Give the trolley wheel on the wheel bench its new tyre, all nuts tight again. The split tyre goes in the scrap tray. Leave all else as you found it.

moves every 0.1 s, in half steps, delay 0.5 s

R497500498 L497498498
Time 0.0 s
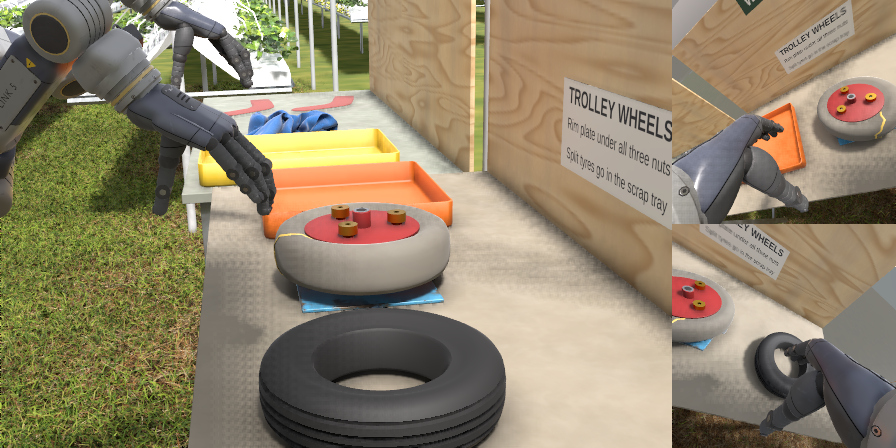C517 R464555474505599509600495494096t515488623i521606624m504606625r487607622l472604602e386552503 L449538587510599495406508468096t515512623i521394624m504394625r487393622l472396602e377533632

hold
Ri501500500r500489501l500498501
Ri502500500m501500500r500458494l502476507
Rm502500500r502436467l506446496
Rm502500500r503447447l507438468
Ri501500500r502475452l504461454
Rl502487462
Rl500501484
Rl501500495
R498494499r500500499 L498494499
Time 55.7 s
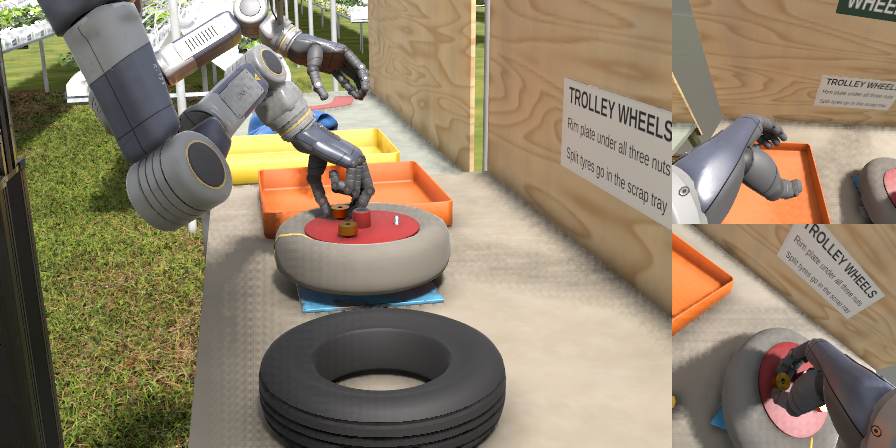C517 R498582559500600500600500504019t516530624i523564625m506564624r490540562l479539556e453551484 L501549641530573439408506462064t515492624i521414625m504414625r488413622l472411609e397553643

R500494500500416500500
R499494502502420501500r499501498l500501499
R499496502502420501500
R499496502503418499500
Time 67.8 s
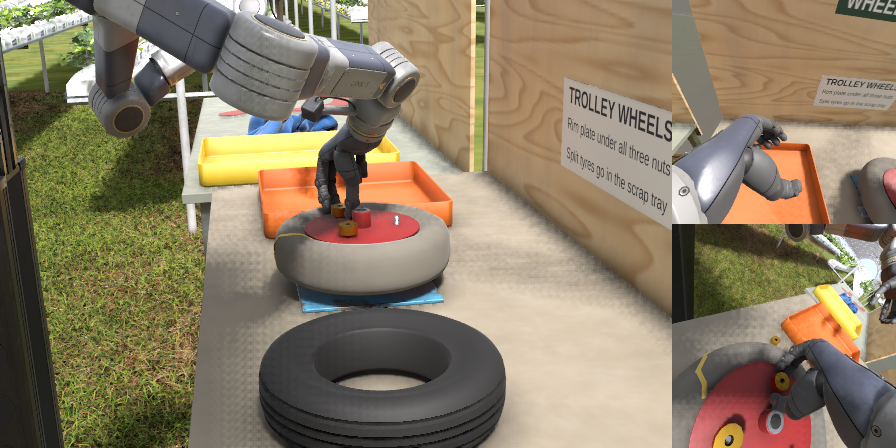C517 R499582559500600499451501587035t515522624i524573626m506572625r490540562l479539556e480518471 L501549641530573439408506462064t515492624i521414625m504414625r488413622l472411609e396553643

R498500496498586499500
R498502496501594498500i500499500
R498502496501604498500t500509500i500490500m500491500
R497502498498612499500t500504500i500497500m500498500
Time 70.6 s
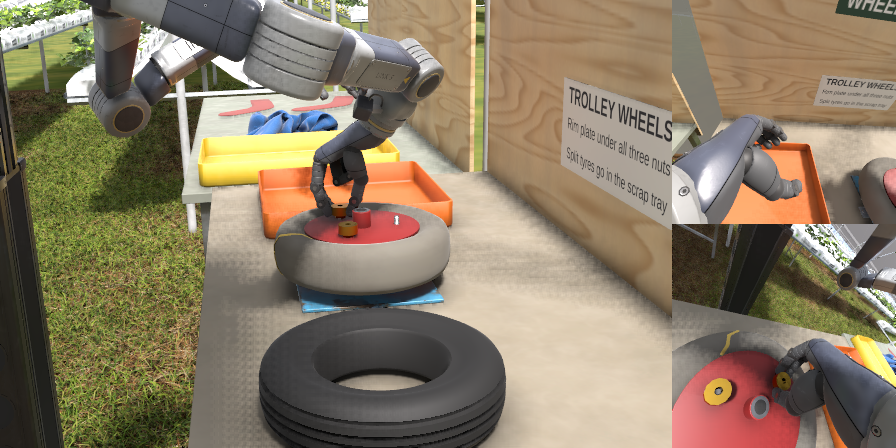C517 R499582559500600500412500548019t515531624i524564625m506565625r490542557l478541552e487516485 L501549641530573439408506462064t515492624i521414625m504414625r488413622l472411609e396553643

Rt500497500i500503500m500504500
Rt500494500i500506500m500506500r500500502l501500501
Rt500493500i500506500m500506500r500500504
Rt500495500i500504500m500503500r500499503l501498503
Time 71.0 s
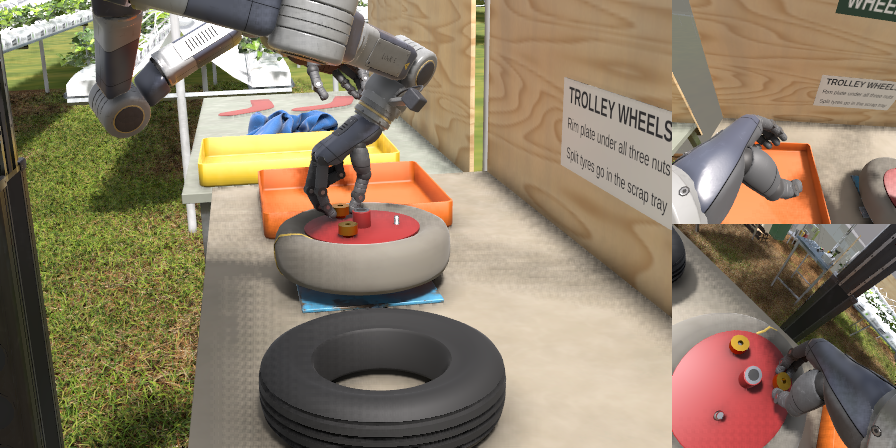C517 R499582559500600500405500468021t515529624i524565625m506566625r490542556l478542551e492509505 L501549641530573439408506462064t515492624i521414625m504414625r488413622l472411609e396553642

Rr500499506l500499503
R497498498500510500500
R498498496500532500500i499500500r500500504l500500502
R498500496501562498500r500500502e496514451
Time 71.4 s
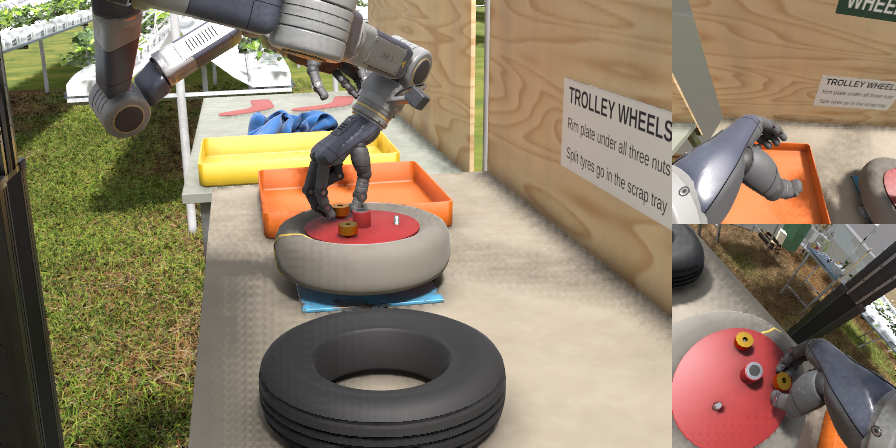C517 R499582559500600500407500462028t515526624i524568625m506569625r490541557l478541552e492509508 L501549641530573439408506462064t515492624i521414625m504414625r488413622l472411609e396553643

R498500496503592499500r500500502l500500502
R498498496502610501500e478528396
R498496496502618501500l500500502
R497496498500620500500e455526387
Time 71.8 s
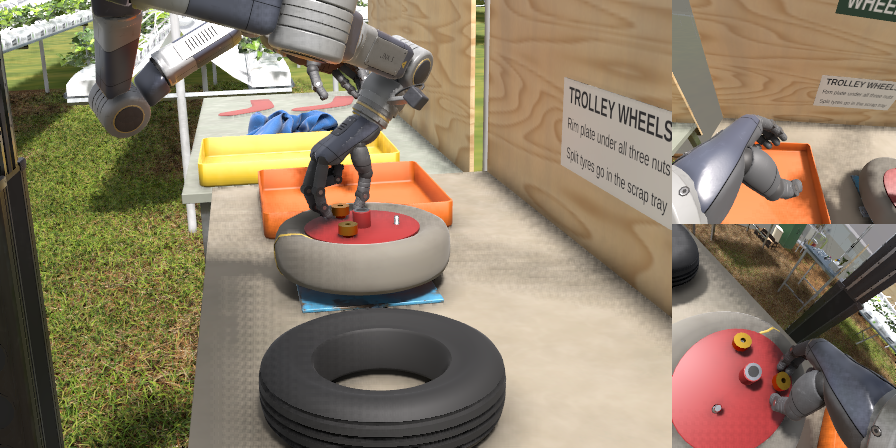C517 R499582559500600499405500468036t515521624i524572625m506572625r490540564l478540556e492509507 L501549641530573439408506462064t515492624i521414625m504414625r488413622l472411609e396553643

R496496500500620500500
R496498500500612500500e446516410
R498498499500598500500l501499501
R498498499500588500500
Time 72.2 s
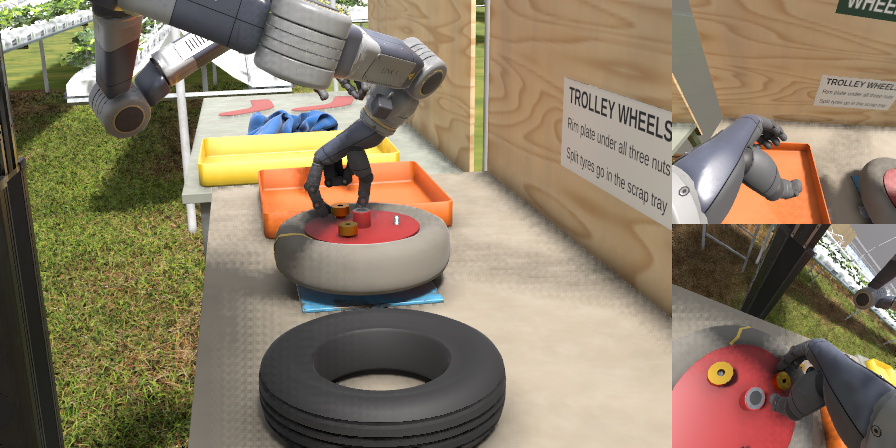C517 R499582559500600500407500538036t515521624i523572625m506572625r490540566l478540558e489514491 L501549641530573439408506462064t515492624i521414625m504414625r488413622l472411609e396553643

R498498499500584500500e459524464
R498498499502582501500
R500498500503582499500e453552493
R498500499500586500500
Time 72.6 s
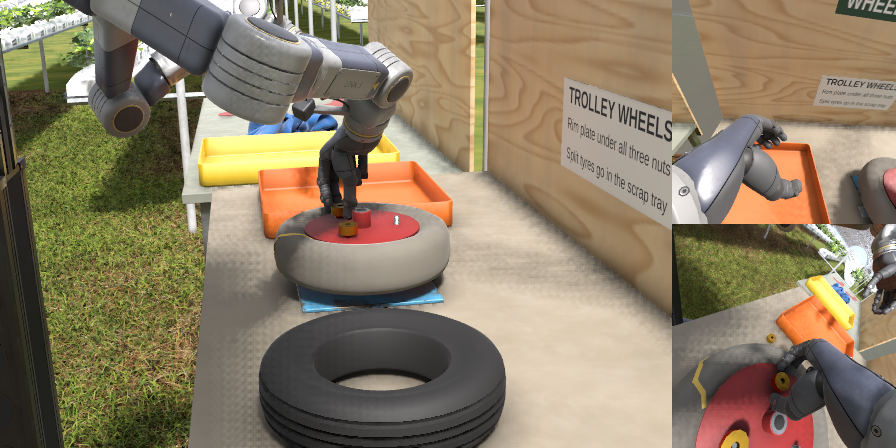C517 R499581559500600499469501595036t515522624i523572625m506572625r490540566l478540559e478519469 L501549641530573439408506462064t515492624i521414625m504414625r488413622l472411609e396553642

R496502495498592499500
R498502496498600499500t500505500i500495500m500495500
R498502499498608499500
R496504500498608499500t500509499m500496499r500500499l500500499e467574603
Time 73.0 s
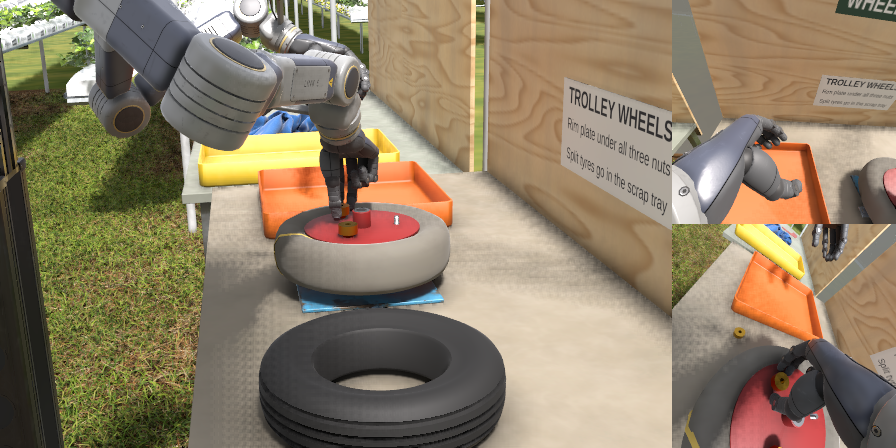C517 R499581559499600500530500595036t515521624i523572625m506572625r490540566l479539560e469523460 L501549641530573439408506462064t515492624i521414625m504414625r488413622l472411609e396553643

R497504498497588501500t500502500i500497500m500497500r500501500l500501500
R497504498497554501500t500502500i500496500m500496500r500501500l500500501
R498504496497502501500t500497501l500500501
R499502495497454501500i500496500m500501500e504482454
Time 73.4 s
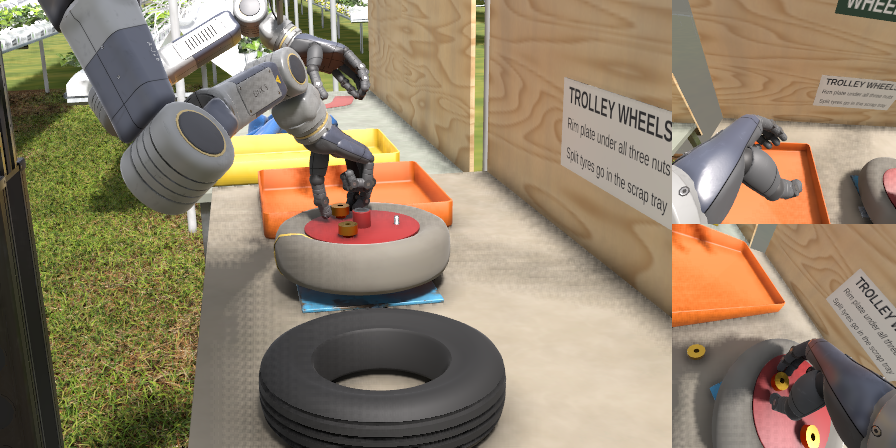C517 R499581559500600501585500552032t515523624i523570625m506570625r490540566l479539560e457541467 L501549640530573439408506462064t515492624i521414625m504414625r488413622l472411609e396553643

R499500495498414499500t501510498i500496499m500497499r500500499l500500499e518456415
R499498495500394500500t502523493i499490497m500491496r500500497l501500497
R498496496500394500500t503530489i498487495m500487495
R501496498500400500500i498485495r500500497
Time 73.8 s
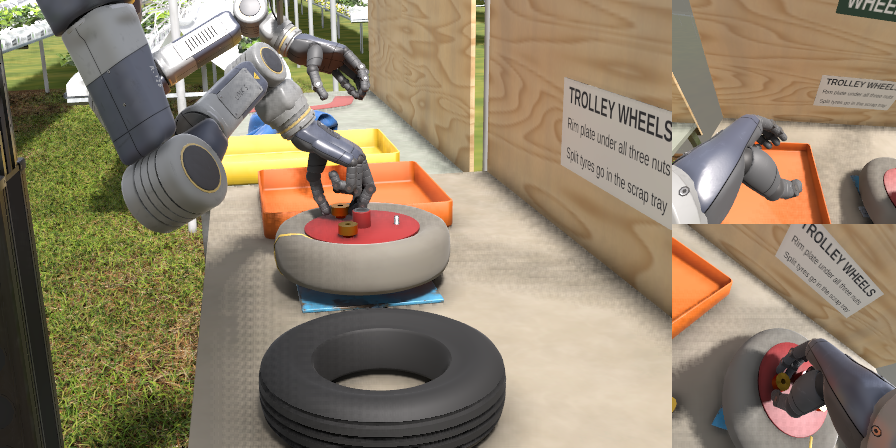C517 R498582559500600501600500503024t515527624i523566625m506566625r490541566l479539560e452552484 L501549641530573439408506462064t515492624i521414625m504414625r488413622l472411609e397553643

R502496501502408501500t502527490i497483494m499486495r500500497l501500497
R499496502502414501500t501527490
R499496502500416500500r500500497
R500496500500416500500t501528489r500500497l500500498
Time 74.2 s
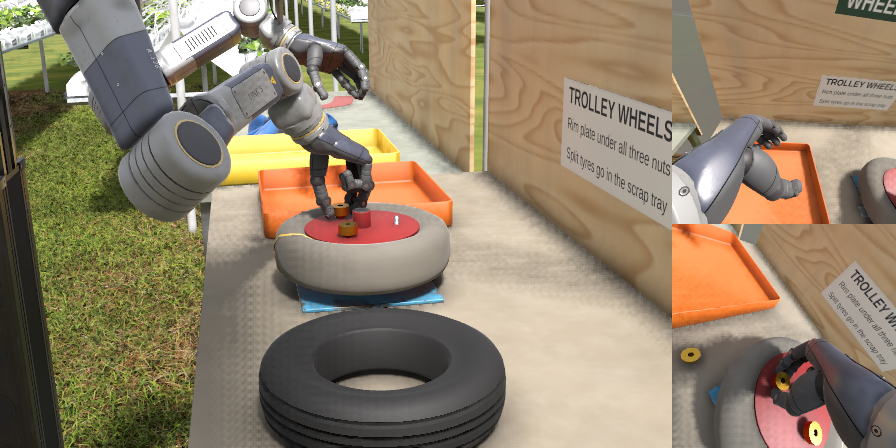C517 R498582559500600500578500562020t516530624i524565625m506564624r490541564l479539558e455544469 L501549641530573439408506462064t515492624i521414625m504414625r488413622l472411609e397553643

R498496499502416501500
R498496499502412501500r500501497l500500498
R498498499502398501500
R498498499500386500500e558480595
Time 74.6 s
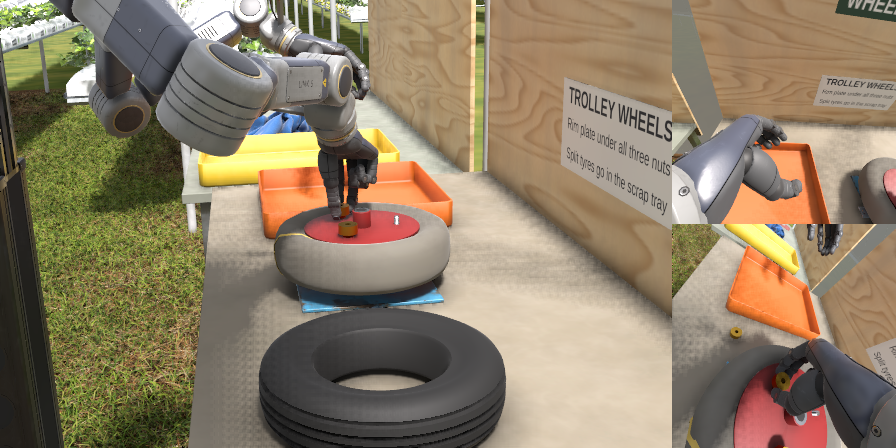C517 R499582559500600499522501598019t516530624i523564625m505563624r490541561l480539555e468524460 L501549641530573439408506462064t515492624i521414625m504414625r488413622l472411609e396553643

R498498499500382500500m501487494r499501498l500501499
R500500500500380500500e549468617
R498500499500380500500
R499500497500386500500t501521493i499488496m500490496e523468607
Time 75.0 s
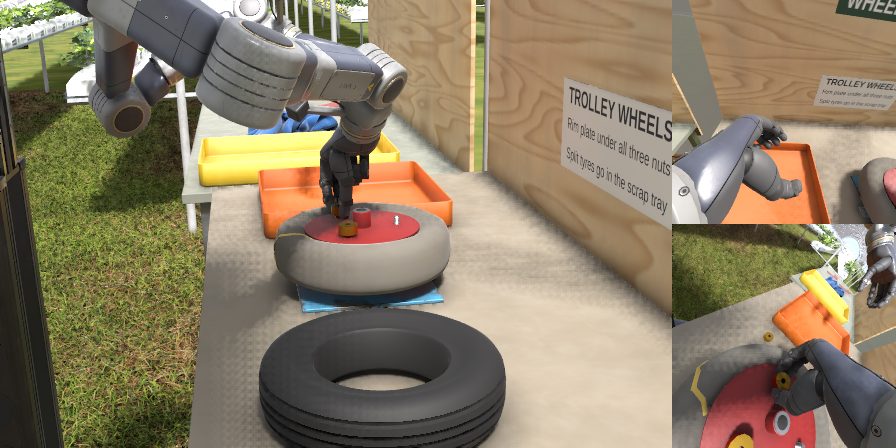C517 R499582559500600499458501591019t516530624i523564625m505563625r491541558l479539553e477520467 L501549641530573439408506462064t515492624i521414625m504414625r488413622l472411609e396553643

R499500497500408500500t500507498i499496499m500496499
R499500497500438500500t500499500i500501500m499500500r500500501
R499500497500488500500t500498500i499502500m499502500
R500500496501538498500t500497500i500503500m500503500e501506475
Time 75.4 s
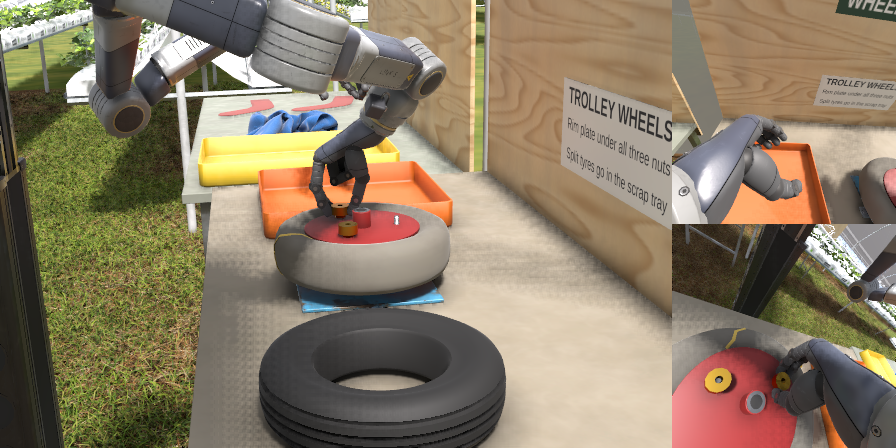C517 R499582559500600500403500524019t515530624i523564625m506563625r490542556l479540552e488515489 L501549641530573439408506462064t515492624i521414625m504414625r488413622l472411609e396553642

R498500496501580498500t500496500i500504500m500504500
R498498496500606500500t500494500i500507500m501507500r500500502l500500503e483526406
R497498498500616500500i500505500r500497504l500499503
R497498498500620500500i500502500m501503500r500499506l500499506e458530387
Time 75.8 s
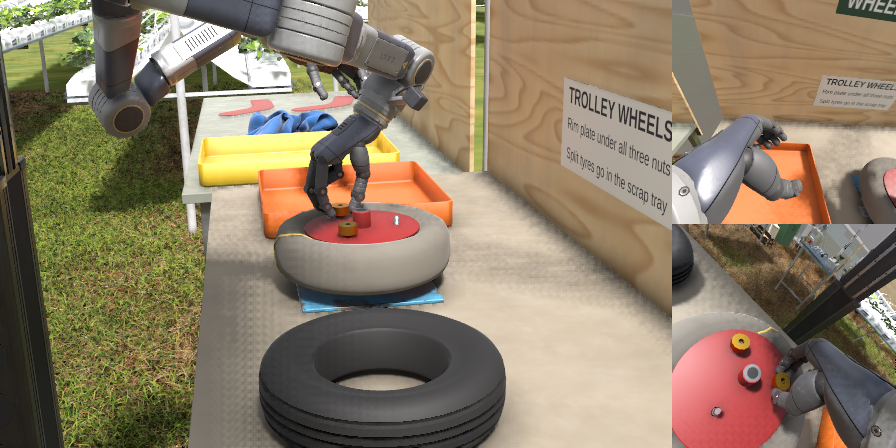C517 R499581559499600500406499467022t516528624i524566625m505564625r490542557l479540552e492510506 L501549641530573439408506462064t515492624i521414625m504414625r488413622l472411609e396553642

R496496500500620500500
R496496500503616499500r500501503e444520399
R496498500503606499500r500500502l501500502
R498498499502596501500r500500502
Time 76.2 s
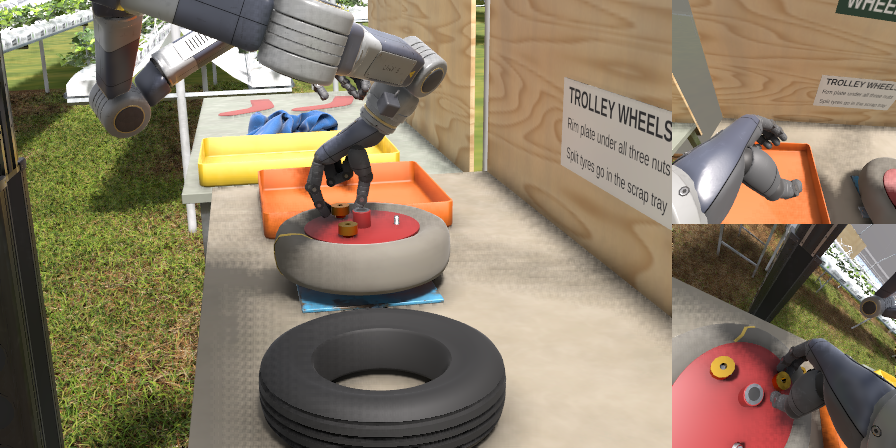C517 R499582559500600500404500529032t516523624i524571625m506571625r490542558l479540553e490513494 L501549641530573439408506462064t515492624i521414625m504414625r488413622l472411609e396553643

R498498499500588500500r500500502e459518459
R498498499500584500500l500500501e457534474
R498498499500582500500
R499500497500584500500
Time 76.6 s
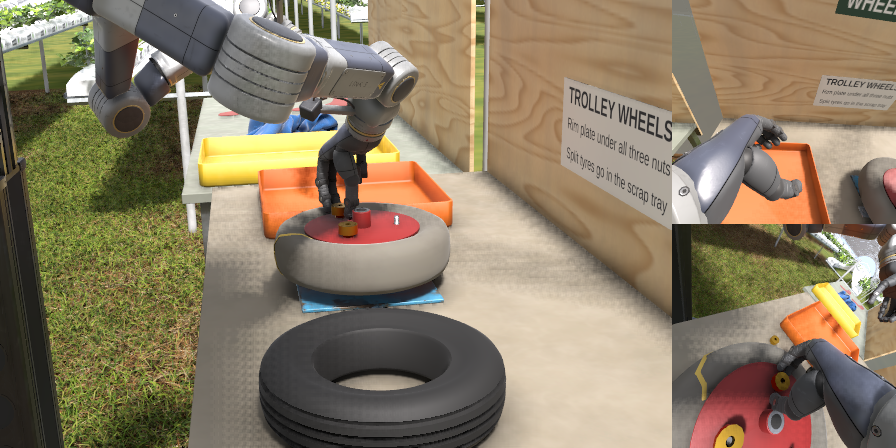C517 R499581559500600500462501592035t515522624i524572625m506572625r490541564l478539558e479519471 L501549641530573439408506462064t515492624i521414625m504414625r488413622l472411609e396553642

R498502496500590500500
R498502496500596500500t500503500i500496500m500497500
R497502498498606499500t500510500i500490500m500490500
R497502501498612499500t500506499i500497499m500497499l500500499
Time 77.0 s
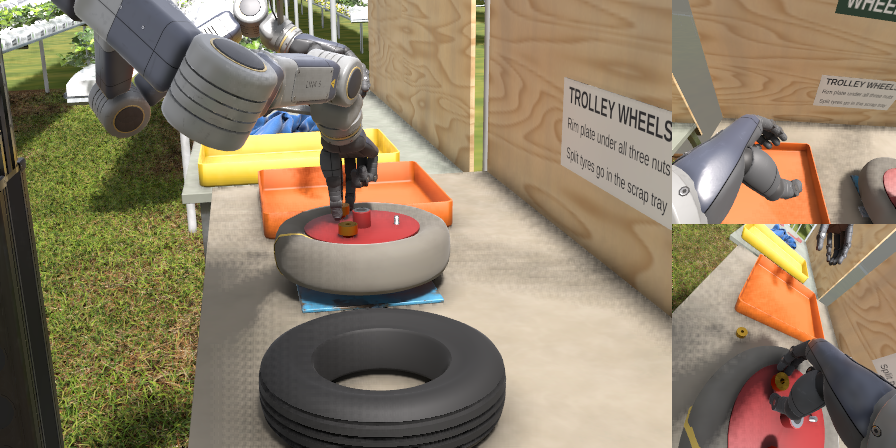C517 R499581559500600500526500596035t515522624i524572625m506572625r490541566l479539559e469523461 L501549641530573439408506462064t515492624i521414625m504414625r488413622l472411609e396553643

R496502500498596499500t499500500i500498500m500499500l501500500
R497504498497566501500t500503499i500497499m500498499
R498504496497516501500t501515496i499490498m499491498r500500498l500500498e505502519
R499502495498468499500t503526491i498485496m499486495r500500497l500500497
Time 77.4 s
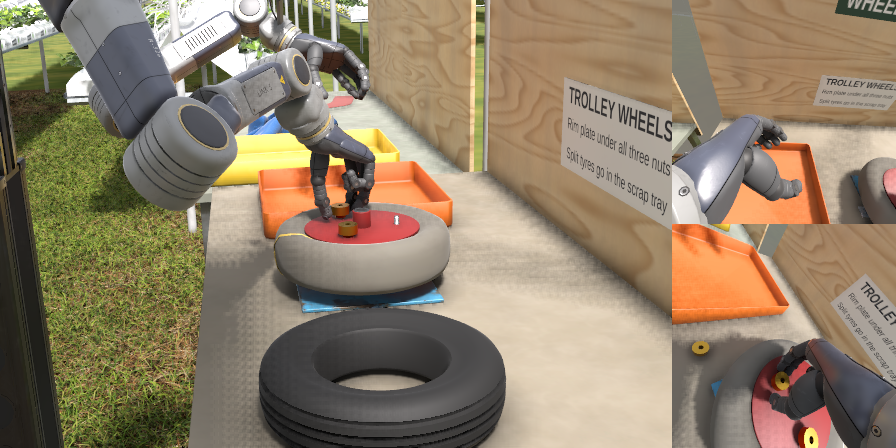C517 R499581558499600501582500558033t515523624i524570625m506571625r490541566l479539560e458539465 L501549640530573439408506462064t515492624i521414625m504414625r488413622l472411609e396553643

R500498493498424499500t502522493i498488497m499489496l501500497e512464426
R500498496500396500500t501520494i498490497r500500497l501501497
R500498496500392500500t500523492i498488496m500490496r500500497
R502496497500398500500t500526490i498486495m500489495l500500498e563402428
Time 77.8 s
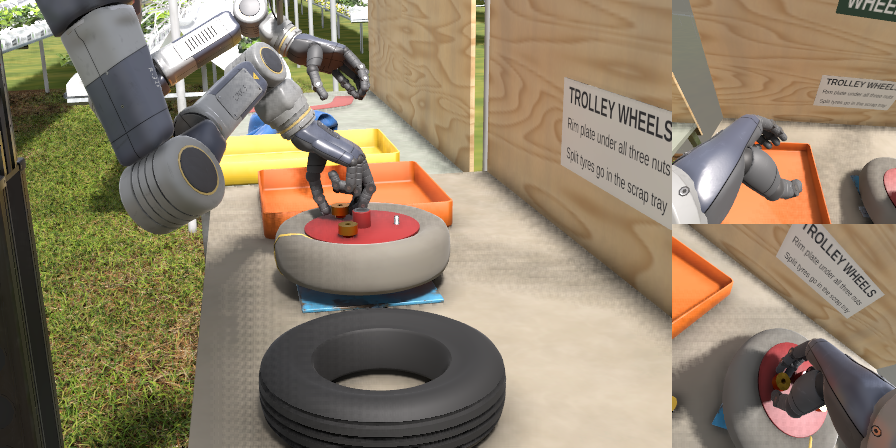C517 R498581559500600501600500503025t515526624i524566625m507567625r490541566l479539560e451553484 L501549641530573439408506462064t515492624i521414625m504414625r488413622l472411609e397553643

R503496499500406500500t500527490i498485495m500488495r500500497l500500498
R500496500500412500500l500500498
R500496500500416500500t499527489r500501497l500501498
R500496500502416501500
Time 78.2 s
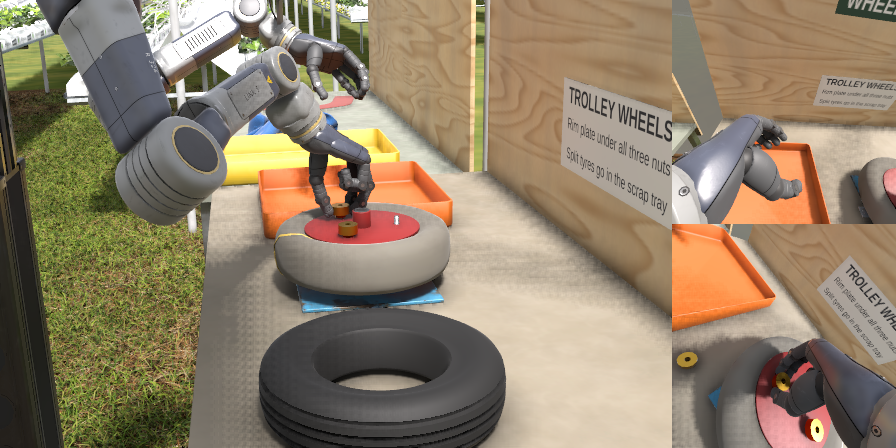C517 R498582559500600500582500558019t517529624i523564625m505564624r490541562l479539556e454546471 L501549641530573439408506462064t515492624i521414625m504414625r488413622l472411609e396553643

R500496500503414499500
R500498500503410499500r500501498l500501499
R500498500502400501500
R500498500500388500500
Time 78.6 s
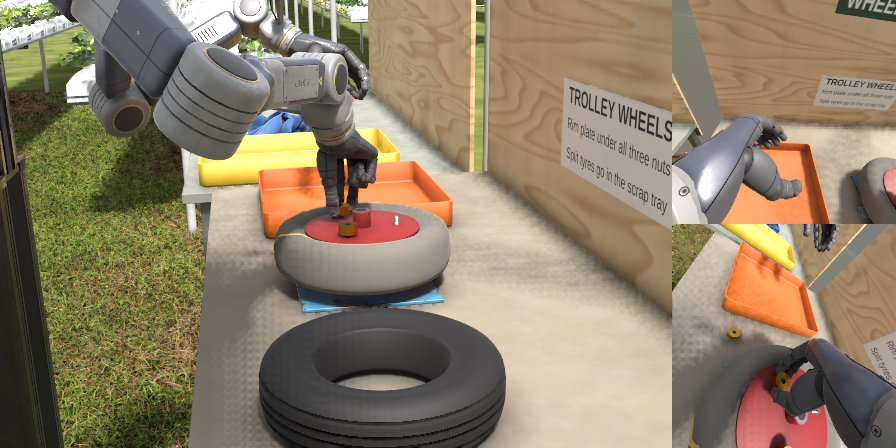C517 R498581559500600499526501597019t517530624i524564625m505564624r490540559l479540553e467525460 L501549641530573439408506462064t515492624i521414625m504414625r488413622l472411609e396553643

R500500500500380500500e560474607
R500500500500380500500
R500500500500380500500t499526490r499501499l500501499e541466620
R498500499500382500500t499522492i498487496m500489496
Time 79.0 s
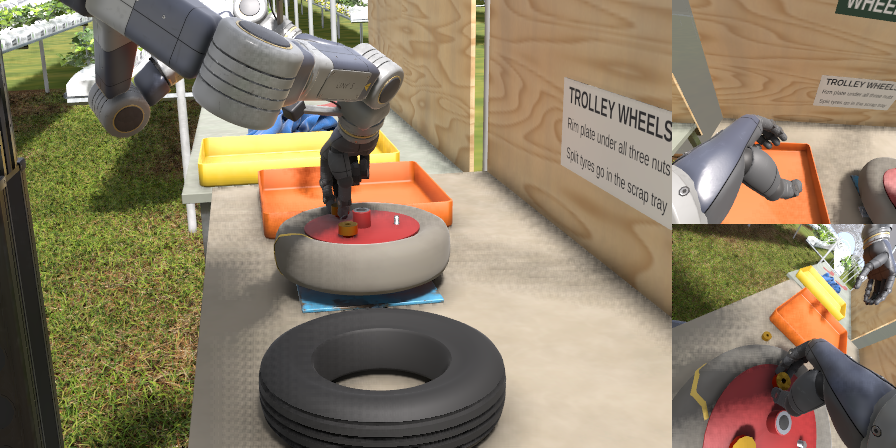C517 R498581559500600499471501596019t516530624i524564625m505564625r490541557l479541552e476520466 L501549641530573439408506462064t515492624i521414625m504414625r488413622l472411609e396553643

R498500499500402500500t500509497i499495498m500495498r500501500l501500500
R497500501498428499500t501500500i500501500m500501500r501499501l500499501e508480565
R498500499498460499500t501498500i500502500m500502500
Rt500498500i500503500m500503500
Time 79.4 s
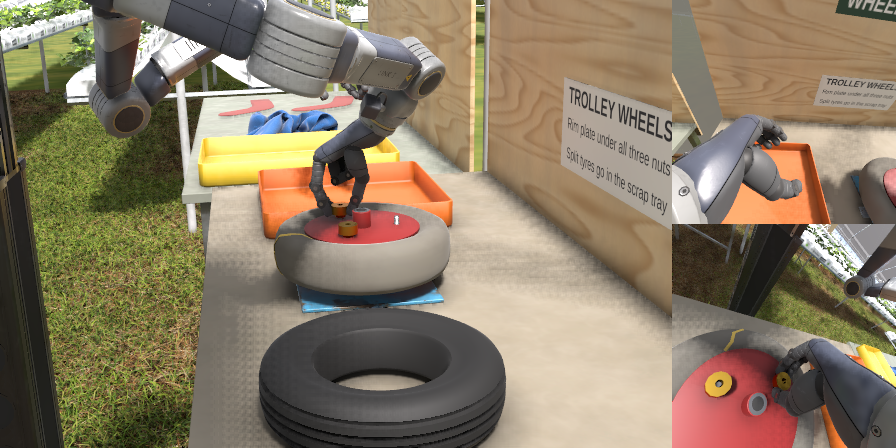C517 R499581559500600500404500529019t516530623i524564625m505564625r490542556l478541551e488515487 L501549641530573439408506462064t515492624i521414625m504414625r488413622l472411609e396553643

R499500497500498500500t499497500i500504500m500504500
Rt499494500i500506500m500507500r500499502l500500501
R497500498m501505500r499499506l500500503
Rl501499503
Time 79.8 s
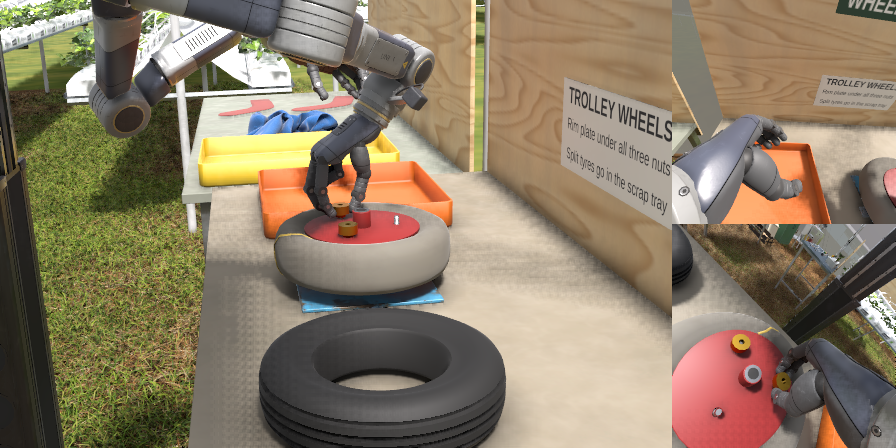C517 R499581559500600500406500465022t517529624i524565625m505565625r491542556l478541551e492510506 L501549641530573439408506462064t515492624i521414625m504414625r488413622l472411609e396553643

R497500498500518500500l501498506
R498498499500544500500t500499501r500500502
R499498497500574500500r500500502e492516439
R499498495501602498500r500500502l500500502
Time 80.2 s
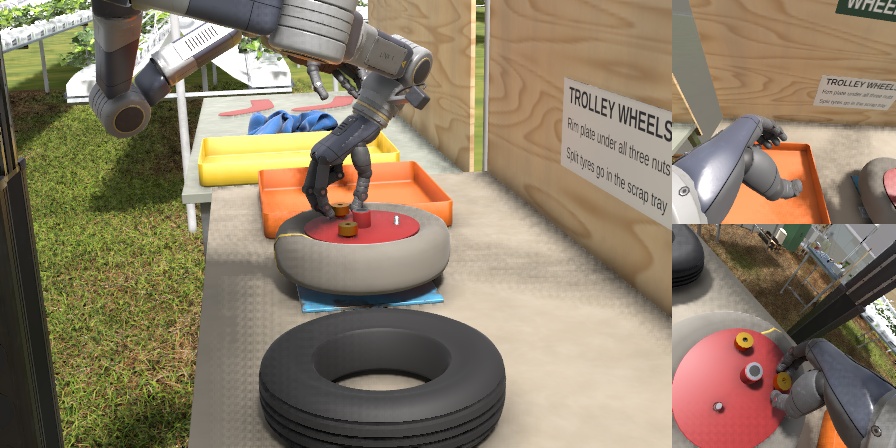C517 R499582559500600500407500463031t516524624i524571625m505571625r491541558l478541552e492509508 L501549641530573439408506462064t515492624i521414625m504414625r488413622l472411609e396553643

R498498496501616498500r500500502e474528391
R497498498502618501500r500500502
R495498497502618501500e450528392
R496496500500618500500
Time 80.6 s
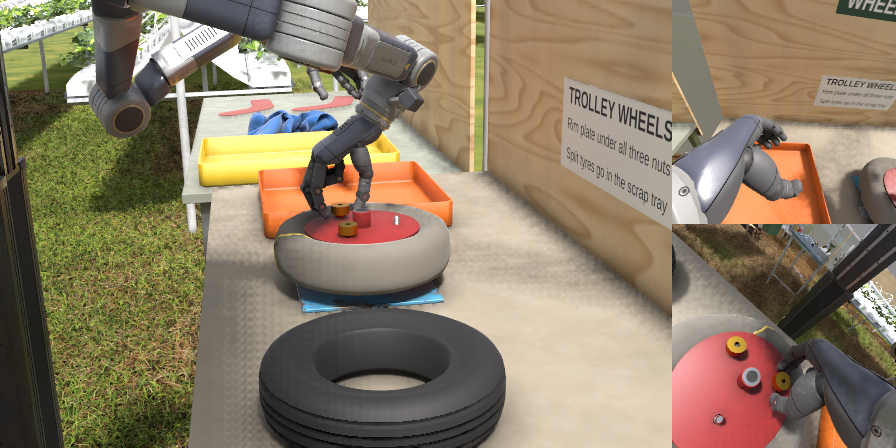C517 R499582559500600500403500477036t515522624i524572625m506573625r490541563l479539557e491511504 L501549641530573439408506462064t515492624i521414625m504414625r488413622l472411609e396553643

R497496501500610500500t500499500e450512417
R498498499502596501500
R498498499500588500500e457518456
R498498499500586500500e454534472
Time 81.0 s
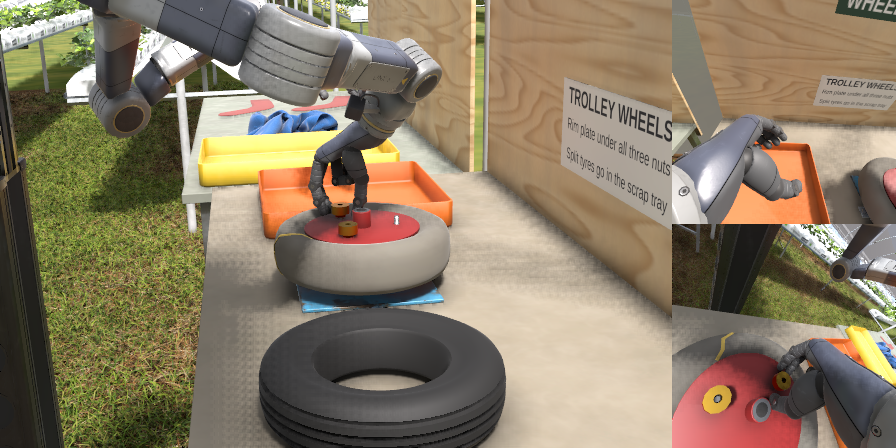C517 R499582559500600500417501556036t515521625i524572625m506573625r490540565l478539559e486517483 L501549641530573439408506462064t515492624i521414625m504414625r488413622l472411609e396553642

R498498499500584500500
R499500497500584500500e452560502
R497500498500588500500
R498500496501594498500t500502500i500498500m500499501
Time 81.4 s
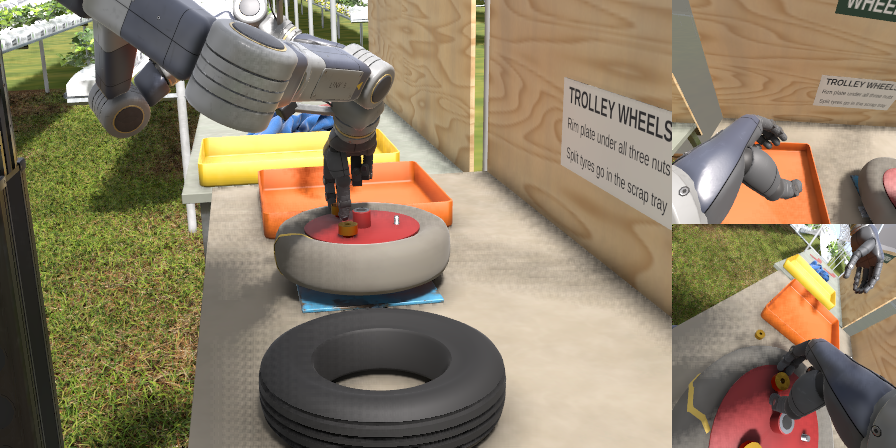C517 R499581559500600499492501600036t515521625i524572625m506573625r490540566l478539559e475520464 L501549641530573439408506462064t515492624i521414625m504414625r488413622l472411609e396553643

R499502497499604497500t500511500i500490500m500491501
R498504499498612499500t500506499i500498500m500498500e456582602
R496504500497600501500t500501500i500499500m500498500
R497504498497574501500t500500499i500495500m500495500
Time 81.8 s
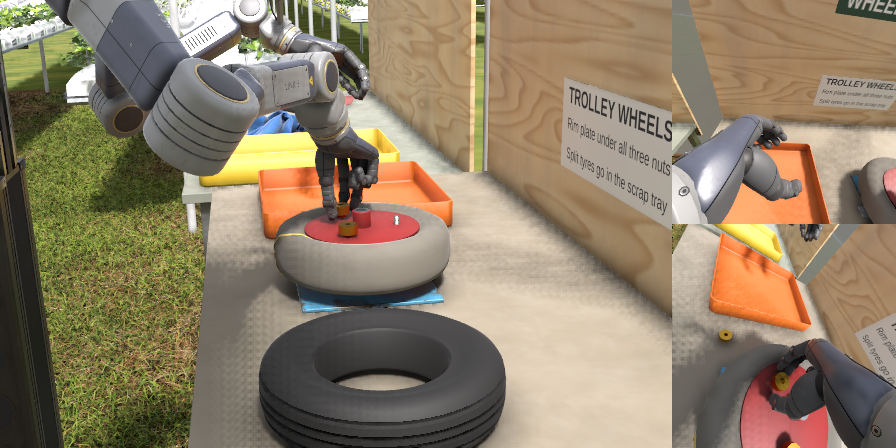C517 R499581559499600500553500585036t515521625i524572625m506573625r490540566l478539559e464529461 L501549641530573439408506462064t515492624i521414625m504414625r488413622l472411609e396553643

R498504496497528501500t501512497i499492498m500492498r500500499l501500499
R498502496498478499500t502524493i498487497m499488496r500500497l501500497e503492479
R498500496498432499500t503531489i498486495m499486493
R499498495498398499500r500500497e527442404
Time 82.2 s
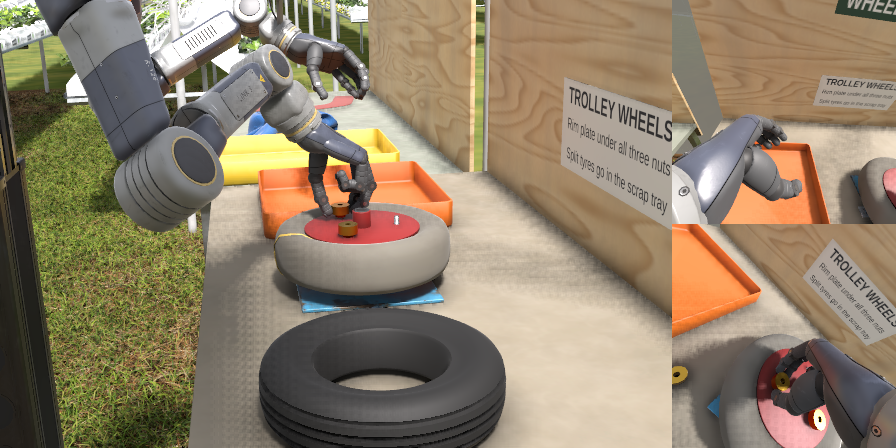C517 R498581559500600501597500524025t515527624i524567625m506568625r490540566l478539559e452549475 L501548641530573439408506462064t515492624i521414625m504414625r488413622l472411609e396553643

R501496494500390500500i498485495m500486494r500500497l501500498
R502496497499398502500l501501498
R503496499500404500500r500500497l501501498
R502496501502410501500r500500497l500500498
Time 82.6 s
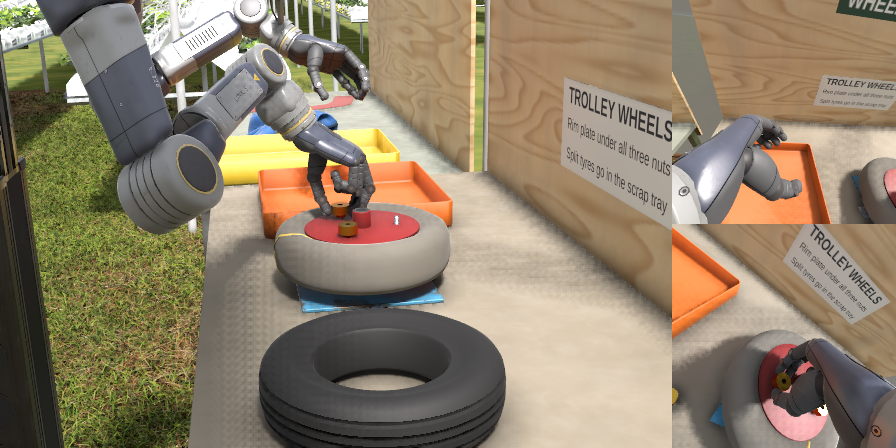C517 R498582559500600501599500510021t515529624i524564625m506565625r490540565l479539558e451552482 L501549641530573439408506462064t515492624i521414625m504414625r488413622l472411609e397553643

R500496500502416501500
R500496500501418498500r500501497l500500498
R499496502503414499500
R499496502502412501500
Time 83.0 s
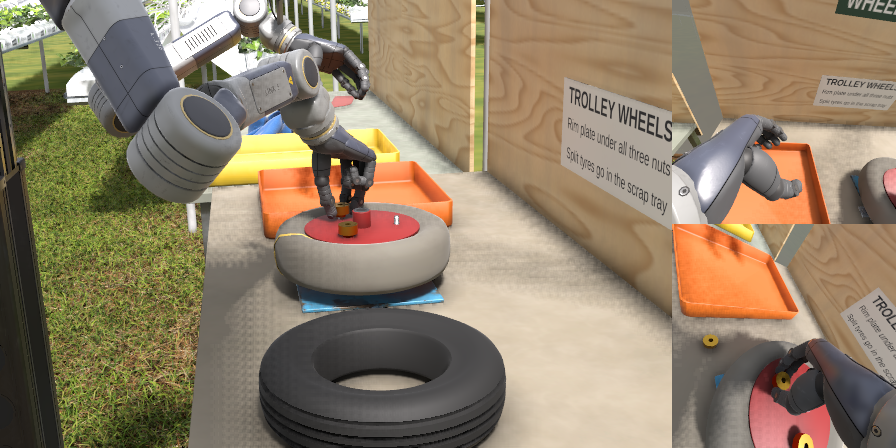C517 R498581559500600499565501576019t516531624i524565625m506564625r490540561l479539555e459537464 L501549641530573439408506462064t515492624i521414625m504414625r488413622l472411609e396553643

R497498501502404501500t501528488r499501499l500501499
R498498499500390500500
R498498499500382500500e560474603
R500498500500380500500r500501499l500501499
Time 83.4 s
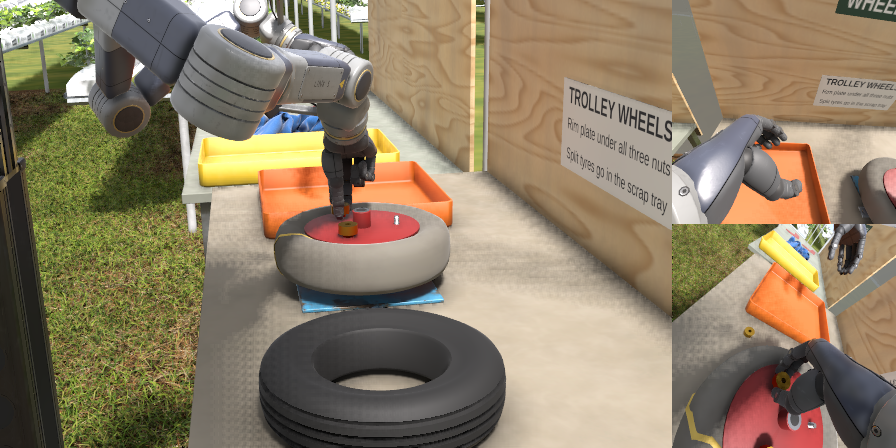C517 R499581559500600499498501600019t516530624i524565625m506564625r490541558l479540553e472521461 L501549641530573439408506462064t515492624i521414625m504414625r488413622l472411609e396553643

R498498499500380500500e543466619
R498500499500380500500t502527490m500487495
R498500499500398500500t501513496i499493498m500494498e517470594
R497500498500424500500t501500500i500501500m500501500r500499501l500499501
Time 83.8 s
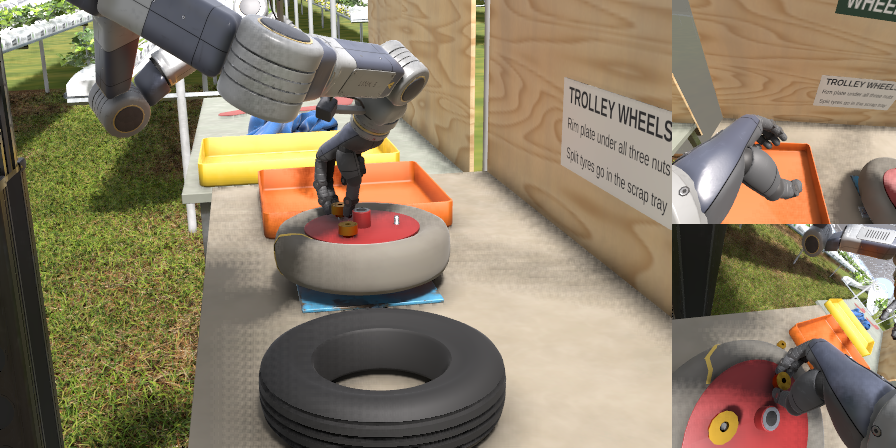C517 R499581559500600500429500571019t515531624i524564625m506565625r490542557l478541552e481519474 L501549641530573439408506462064t515492624i521414625m504414625r488413622l472411609e396553643

R497500498501468498500t500499500i500502500m500502500
R498500496499518497500t499498500i500503500m500503500
R499500495499564497500t499497500i500504500m500504500e496514451
R498500496500596500500t499493500i500506500m500505500r500499502l501500502
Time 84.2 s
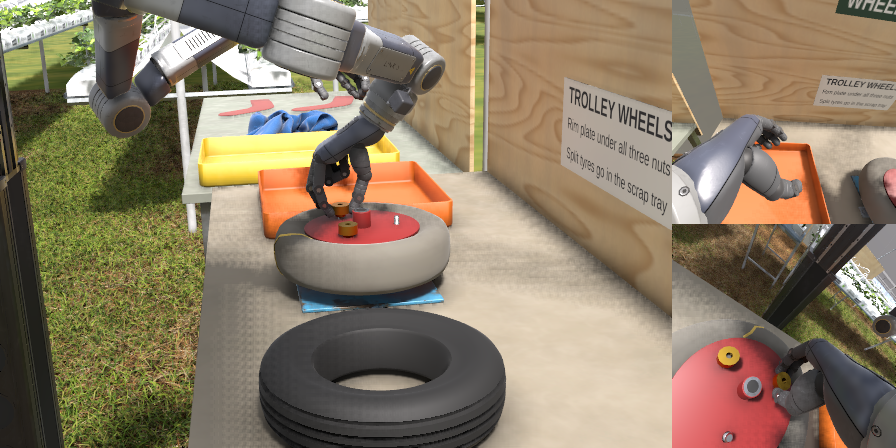C517 R499581559500600500400500500019t515530624i524564625m506565625r490542556l478542551e491513499 L501549641530573439408506462064t515492624i521414625m504414625r488413622l472411609e396553642

R498500496500614500500l501499504e475530397
R498498496500620500500t500496500r500499506l501499503
R497498498501620498500r500500504l501498503e451530387
R496498500501618498500r500500503l501498503
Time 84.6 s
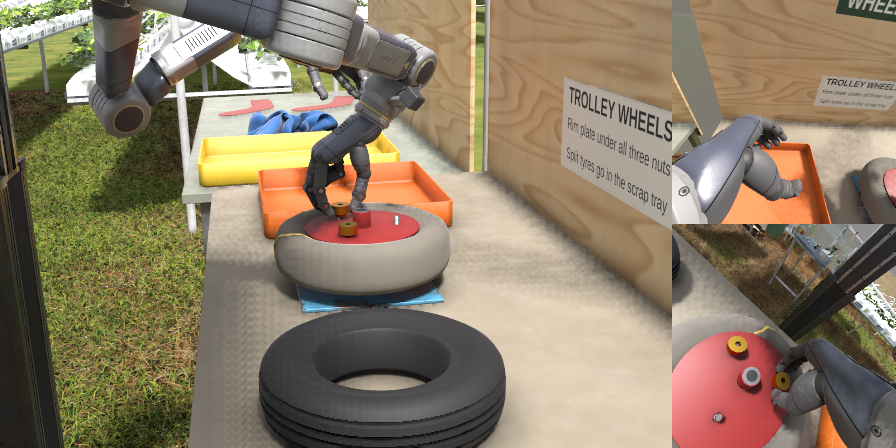C517 R499581559500600500402500481025t515527624i524567625m506567625r490541557l478541552e491511505 L501549641530573439408506462064t515492624i521414625m504414625r488413622l472411609e396553642

R496496500502610501500i499500500r500500502e445516412
R498496499502598501500r500500502l500500502
R498498499500590500500m501501500r500500502e457514451
R498500499500588500500r500500502e451536469
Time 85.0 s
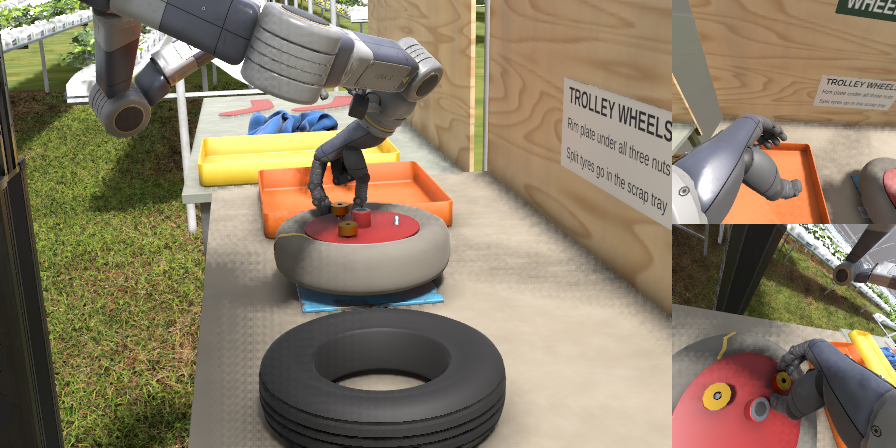C517 R499581559500600499421501562035t514522624i524573625m506572625r490540561l479540555e486517484 L501549641530573439408506462064t515492624i521414625m504414625r488413622l472411609e396553642

R500498500500586500500r500500502l500501501
R499498497500586500500e451558501
R498500496500590500500
R498502496501594498500i500499500m500499500
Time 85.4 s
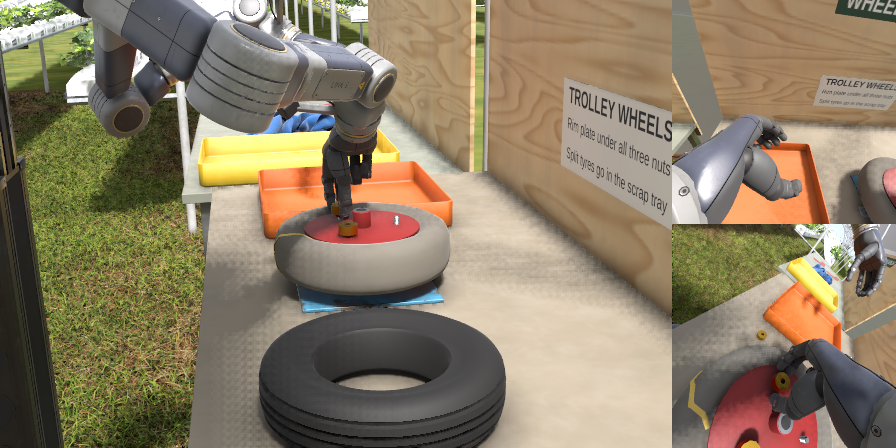C517 R499581559500600499488501599036t515522624i523573625m506572625r490540564l479538558e475520465 L501549641530573439408506462064t515492624i521414625m504414625r488413622l472411609e396553643

R497502498498602499500t500509500i500491500m500491500
R498502499497612501500t501504500i500498500m499498500e457582600
R498504499498602499500t501514497i500494499m499493498r500500498l500500498
R497504498497578498500t500504500i500495500m500495500r499500500l500500501
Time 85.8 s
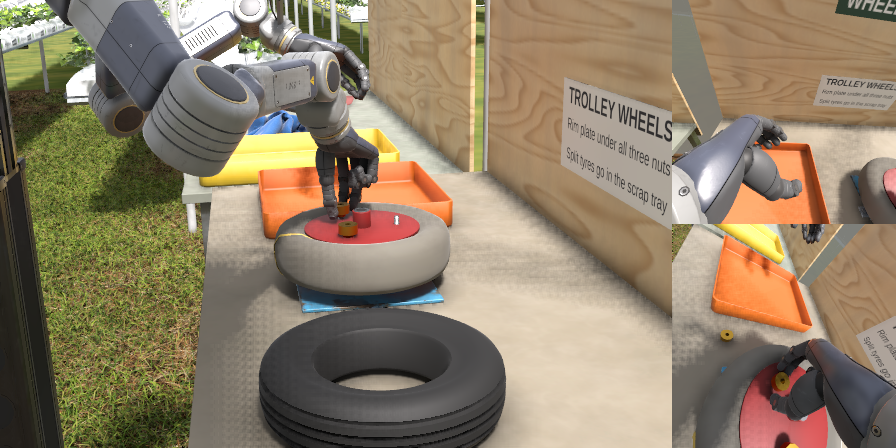C517 R498581559499600500551500586036t515521624i523573625m507573625r490540566l479539559e464530461 L501549641530573439408506462064t515492624i521414625m504414625r488413622l472411609e396553643

R497504498497532501500t500498500i500496500m500496500r500500501l500500501
R498502496497482501500t501500500i500501500m500501500r500500501e505494484
R499502495497436501500t502513496i499496498m500495497r500501498l501500498e510474436
R499500495500402500500t503525492i499490496m500490495r500500497
